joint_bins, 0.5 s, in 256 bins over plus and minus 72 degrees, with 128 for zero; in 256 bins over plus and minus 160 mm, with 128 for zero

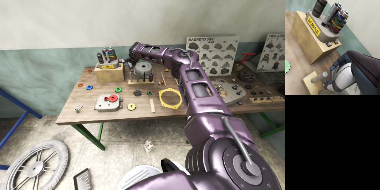R joints 92 37 -102 59 77 -49 34, 684 -254 137, 0 0 -100, 100 -7 0, 18, tips 13 17 105, 13 58 105, 5 37 62, -8 33 56, -18 33 50. Torso joints 656. Base. Head -29 49. Camera 121 -40 554, 58 -31 -75, -48 -88 0

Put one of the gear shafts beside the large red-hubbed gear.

125 125 128 123 128 131 127 55 128 129 128 128 128 128 128 128 128 128 128 128 128 128 128 128 128 128 128 128 128
